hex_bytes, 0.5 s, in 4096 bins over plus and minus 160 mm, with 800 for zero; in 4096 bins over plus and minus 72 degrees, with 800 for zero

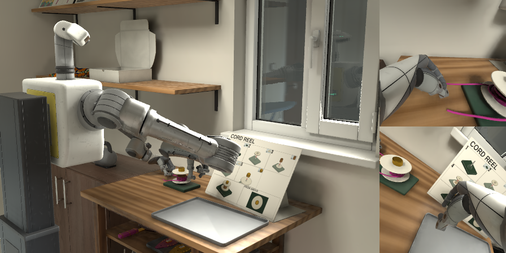R 29 565 1783, 0 100 0, 76 0 65, 10, tips 17 32 122, 18 69 123, 7 47 80, -11 43 71. L -94 657 2121, 53 73 -43, -63 0 -78, 0, tips 19 -44 123, 20 -56 124, 7 -49 68, -11 -47 60. Base. Camera 673, 0 19 98, 100 1 0

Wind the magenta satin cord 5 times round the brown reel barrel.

8AE8047CE7F17EE761DD57FE7DF8067FB81980780080080080080080080A7F67FA7B880D858FFF800800800800800800800800800800800800800800800
